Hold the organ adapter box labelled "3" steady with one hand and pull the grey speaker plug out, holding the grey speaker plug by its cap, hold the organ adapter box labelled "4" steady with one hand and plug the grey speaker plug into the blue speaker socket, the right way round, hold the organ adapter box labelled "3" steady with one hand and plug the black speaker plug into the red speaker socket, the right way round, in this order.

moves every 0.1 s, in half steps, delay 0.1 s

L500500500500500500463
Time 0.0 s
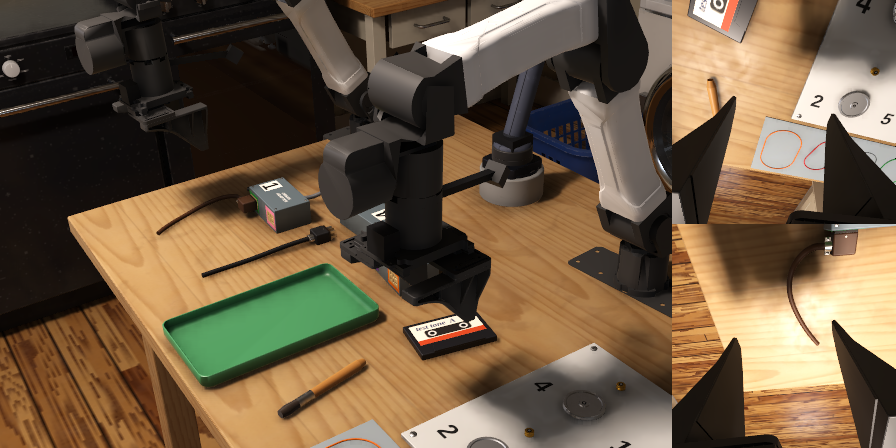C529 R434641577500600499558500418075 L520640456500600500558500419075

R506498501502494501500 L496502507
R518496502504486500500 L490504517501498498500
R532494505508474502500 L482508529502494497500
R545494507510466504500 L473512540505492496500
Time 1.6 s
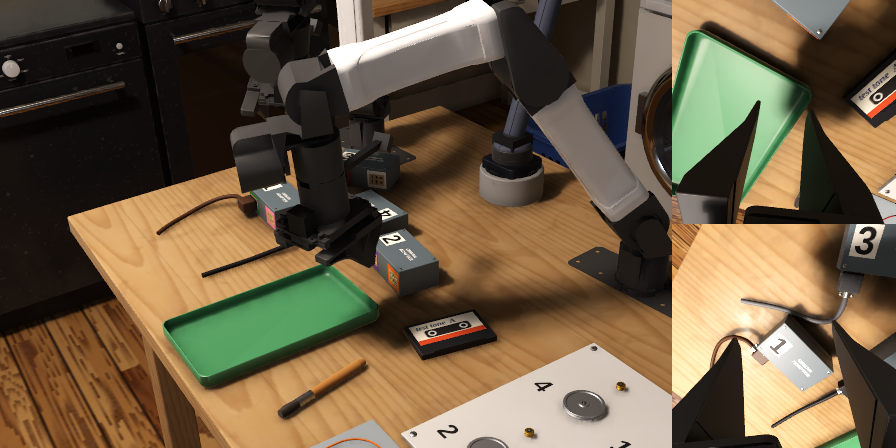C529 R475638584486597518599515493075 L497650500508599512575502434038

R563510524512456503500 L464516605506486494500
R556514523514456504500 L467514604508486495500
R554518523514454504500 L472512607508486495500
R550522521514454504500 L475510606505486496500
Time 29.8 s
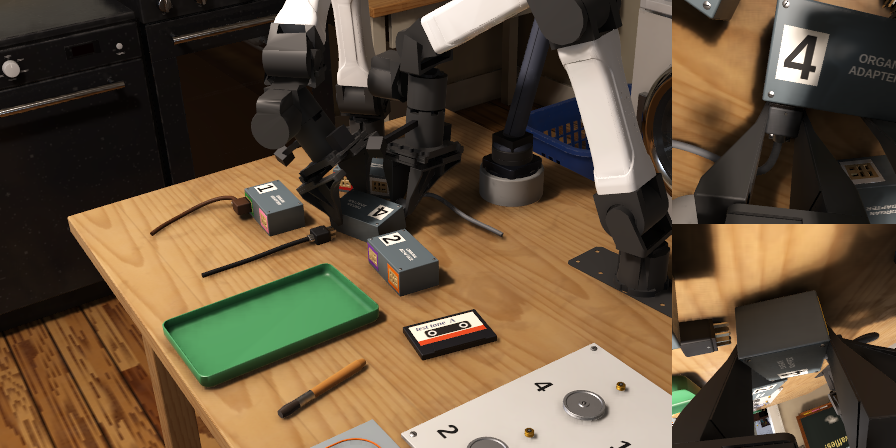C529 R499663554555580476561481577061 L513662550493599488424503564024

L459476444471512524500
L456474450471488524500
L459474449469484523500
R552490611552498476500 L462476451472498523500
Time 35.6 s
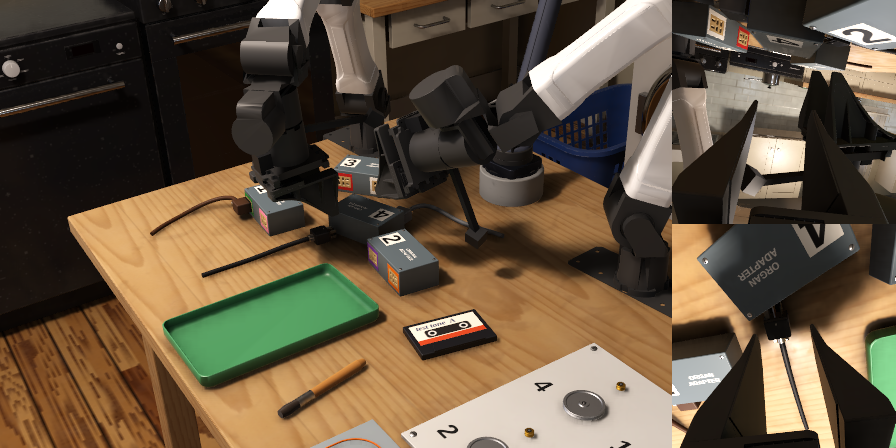C529 R488655543508600499544495410042 L508646537441540570425503434042

R486526501
R481536500500500500500
R481536500
R486534501
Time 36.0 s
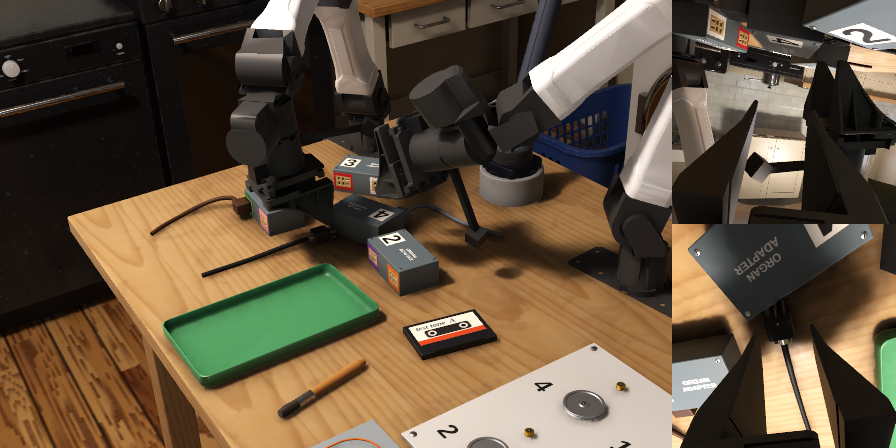C529 R485661543508600499543495410042 L508646537441540570425503434042

R493532500
R497526501
R498520499
hold
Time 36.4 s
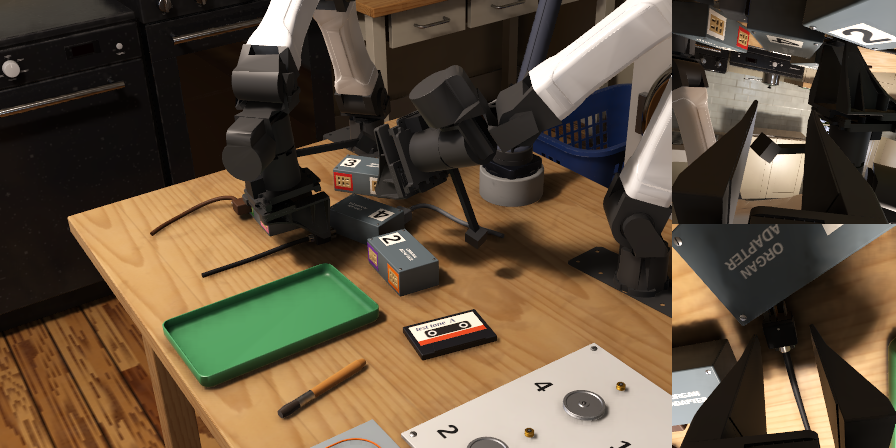C529 R484665542508600499543495410042 L508646537441540570425503434042

hold
hold
R500504504
R499506506501500498460
R500506504501500498460
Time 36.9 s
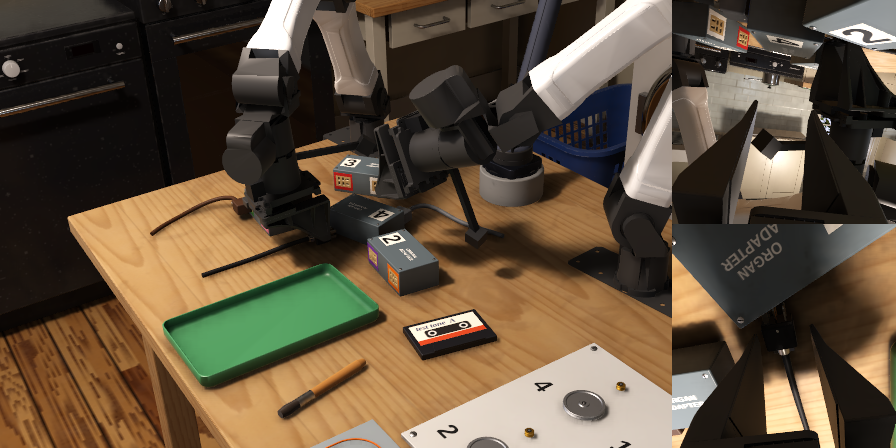C529 R484666543508600499543496410042 L508646537441540570425503434042

R499502502500500500460
hold
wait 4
R498494499 L502496501502500501500
R497484498 L500494500503500502500
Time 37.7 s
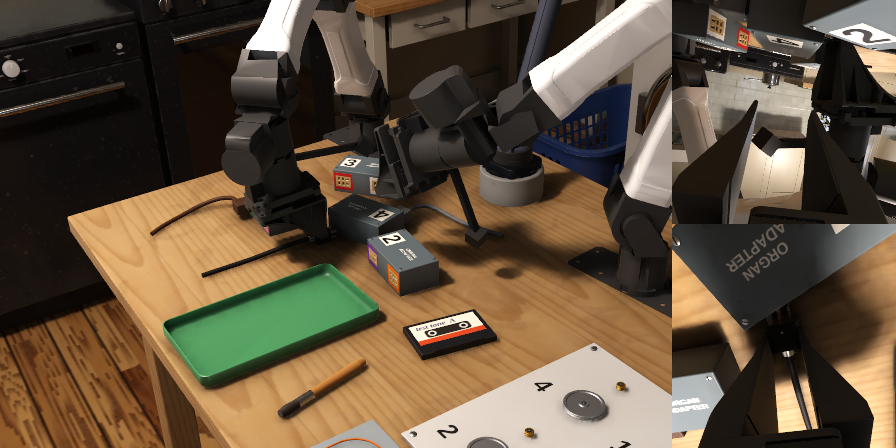C529 R484666543508600499543496410024 L508646537441540570425503434042

R494468494496496500500 L501492498506500501500
R493456493491492499500 L501490498508498502500
R497446489483482501500 L502488497510498504500
R501444487476476502500 L501486494511498505500
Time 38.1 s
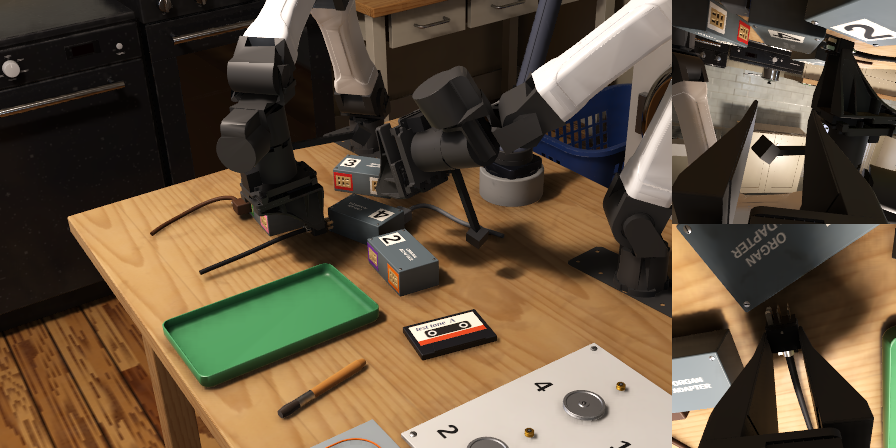C529 R483659542508600495547491412024 L508644536439536571425505434042

R502446485471470501500 L501484494512498503500
R508450484468468499500 L503484495512498503500
R512454484468466499500 L503482495512498503500
R517456484466466498500 L504482493512500503500
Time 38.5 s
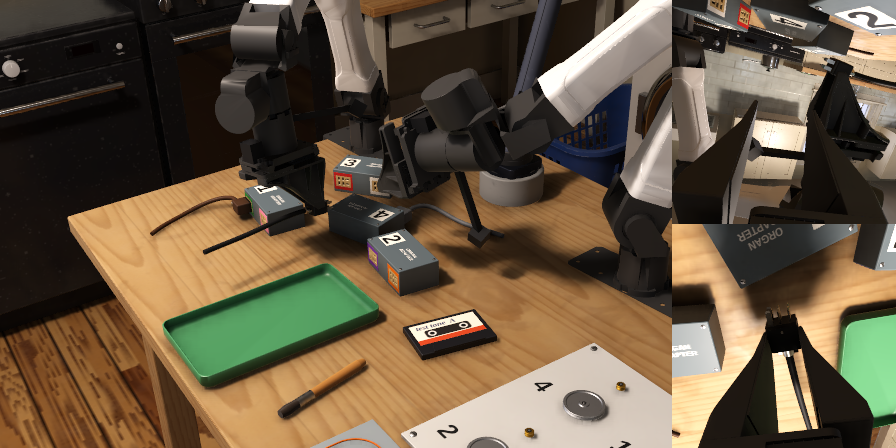C529 R484650539510597478563476426024 L509642535438530572426509433042

R517460484465466500500 L502480492514500504500
R520464486465466500500 L504482490514498504500
R520466486467468501500 L504480490513498506500
R522468487467468501500 L504480490511498505500
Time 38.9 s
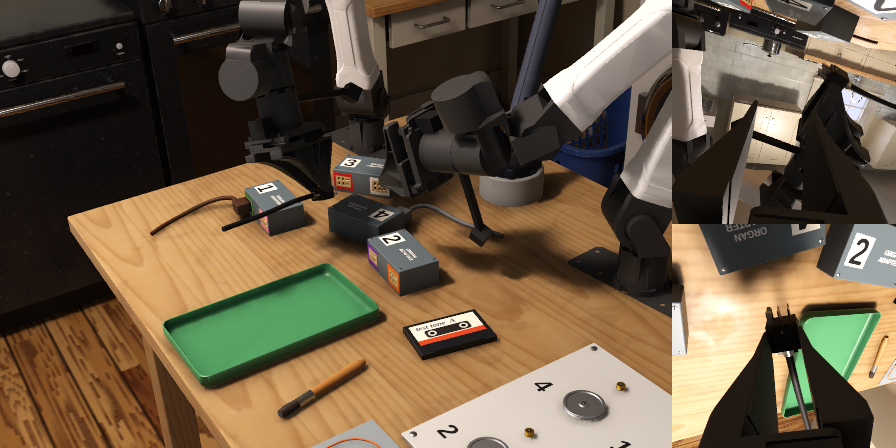C529 R487643537517590461576463447024 L509638533436522574427513433042

R523470486465466500500 L505480491512498503500
R524470487465466500500 L506482490512498503500
R528472489465466500500 L506480490512500503500
R530472490465468500500 L507480493512500503500
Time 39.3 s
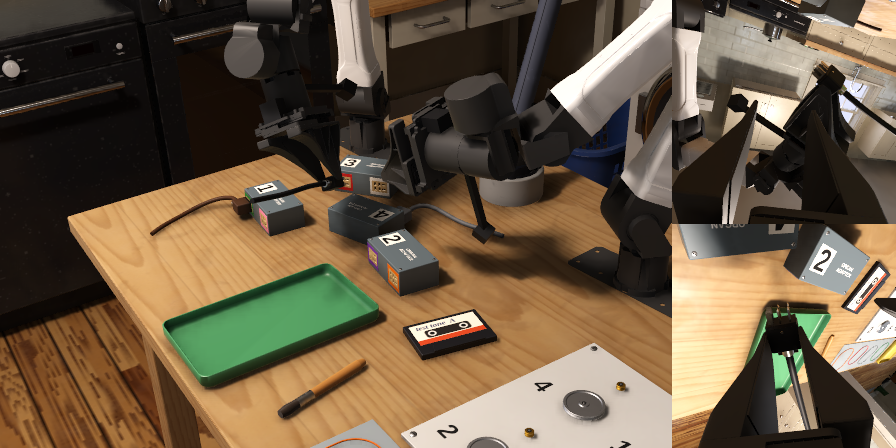C529 R491639535525582448584455469024 L510636532435517574428516433042

R529472492465468500500 L507480493512498503500
R529472492464466501500 L507480493511498505500
R529472494464466501500 L506480490510500504500
R529474494465466500500 L506480490511500502500
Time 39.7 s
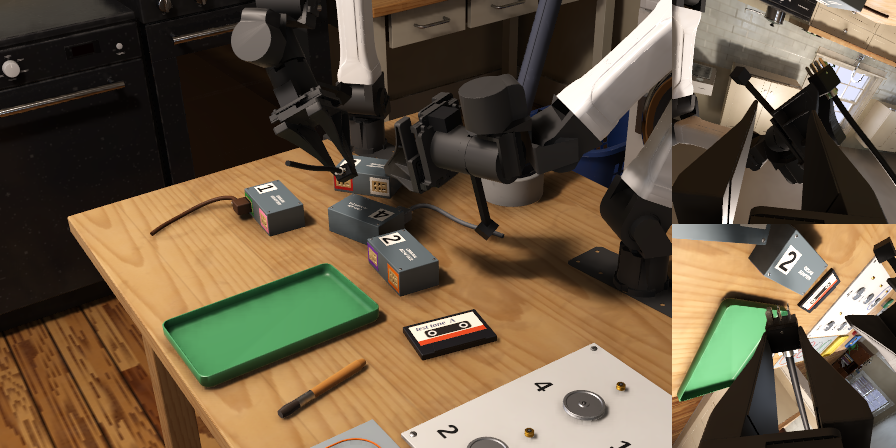C529 R496634533536570438588452497024 L511632530434510574428519433042

R529474494465466500500 L508482491511500502500
R529474494465466500500 L508482491510498504500
R530476497464466501500 L508482491508498502500
R530478497464468501500 L505484491508500502500
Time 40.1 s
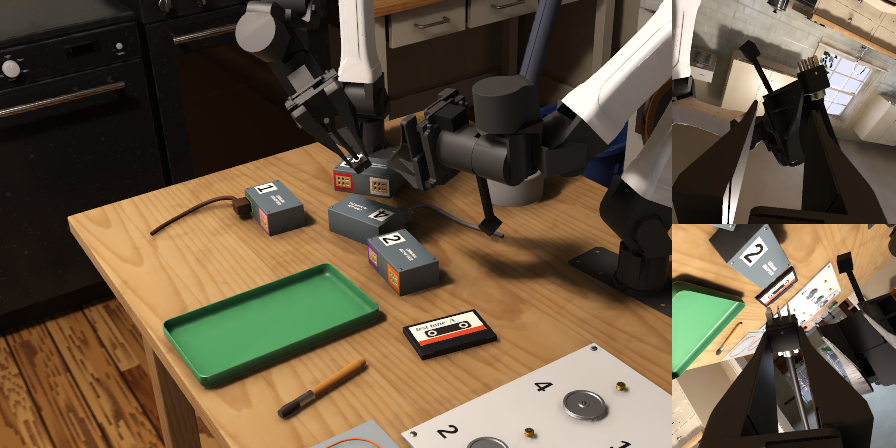C529 R502629533551554434585455529024 L512628528433504574429522434042

R529478499465468500500 L505486491508500502500
R530478497465468500500 L506486494506500501500
R530478497466466502500 L506488494506500501500
R527482498466468502500 L504488493506500501500
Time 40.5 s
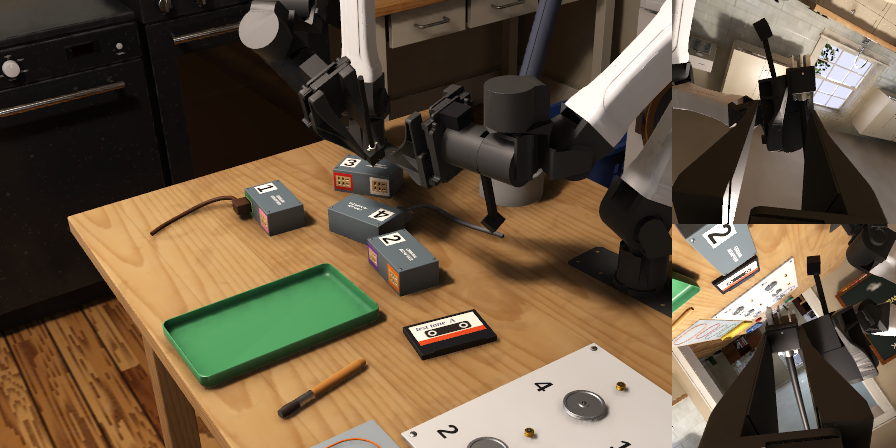C529 R507626532564541435577464553024 L513626526432500574429525434042

R522486499471474501500 L503490495
R517490499477480500500
R511492497486486501500 L503496499
hold
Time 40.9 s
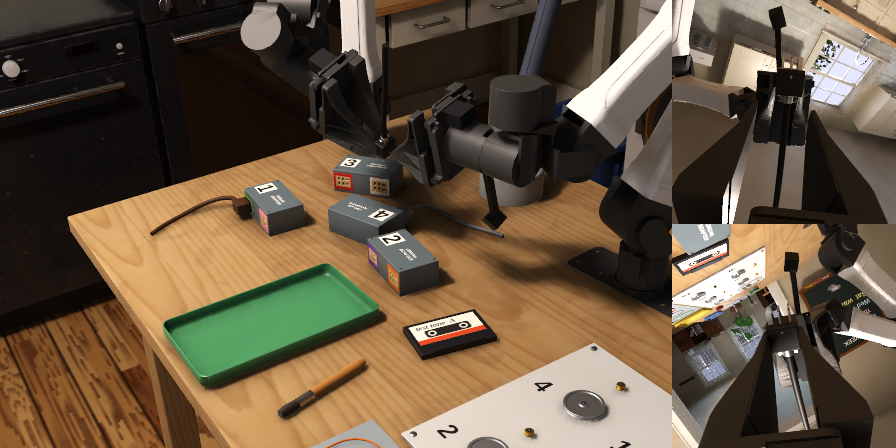C529 R510624532572532439569474567024 L513625525432499573429525434042

hold
hold
R502498501498498499500 L494502506505500496500
L485504512507498493500
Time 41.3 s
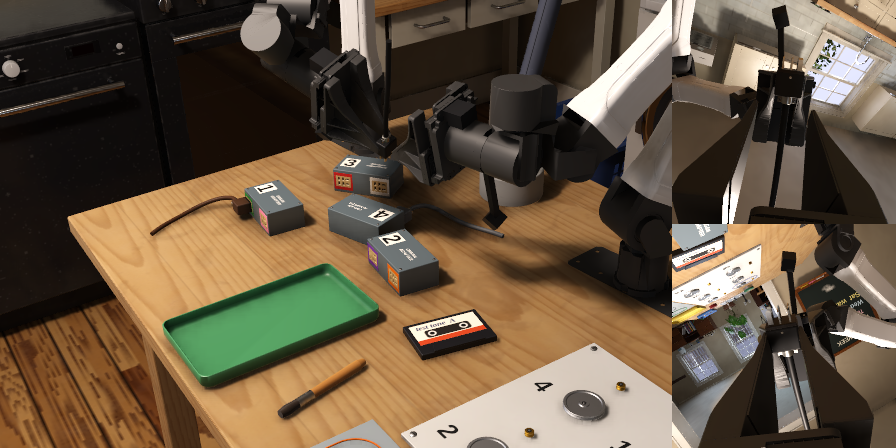C529 R510624532573532439569475568024 L513625526432499573429526435042

L479506515507496493500
L478506517506496494500
L478504517
L481502516503500499500
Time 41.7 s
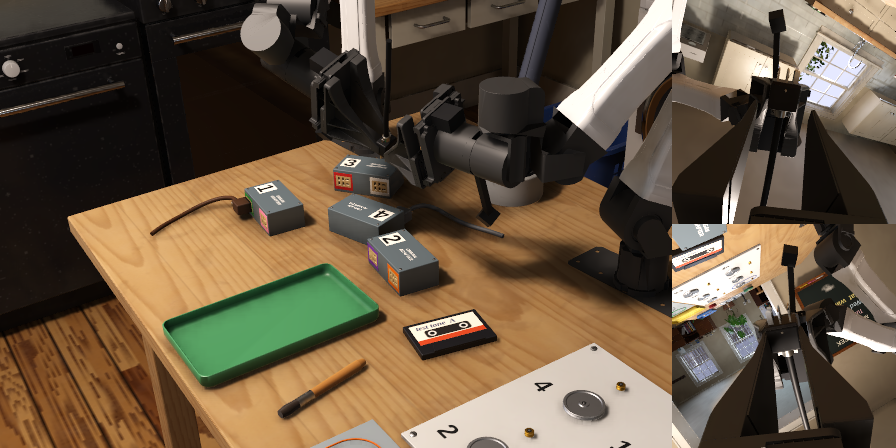C529 R510624532573531439569474568024 L510627529431499572431532435042

L485502512
L492502509
L494500506
hold
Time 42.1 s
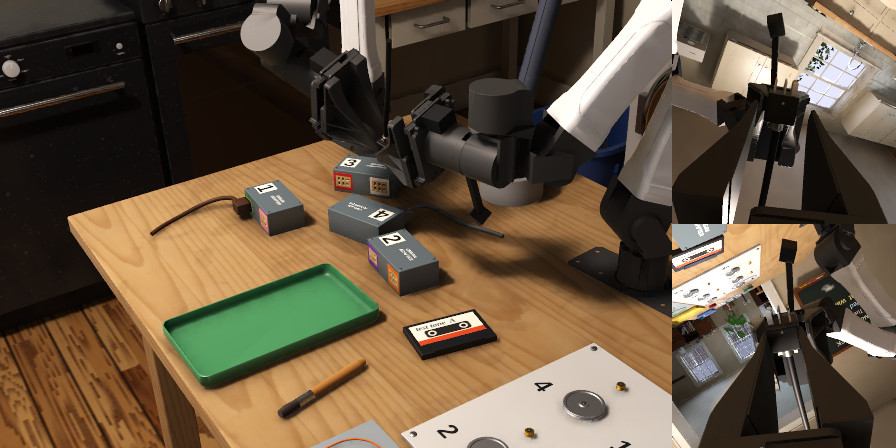C529 R510624532573531439569474568024 L508627531431499572431532435042

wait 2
L501498503
L502498504500500500460
L502498504500500500460
L501500503500500500465
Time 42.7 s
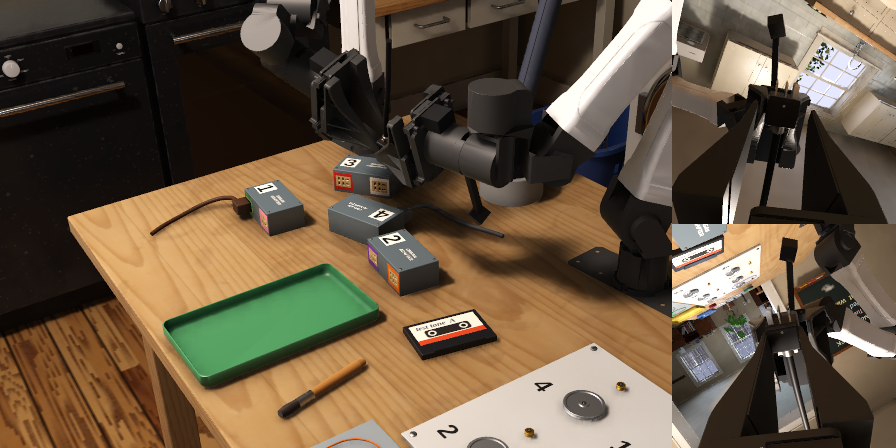C529 R510624532573532439569474568024 L508627531431499573431532435025

hold
hold
L500500500
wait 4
R503498499498498499518
hold
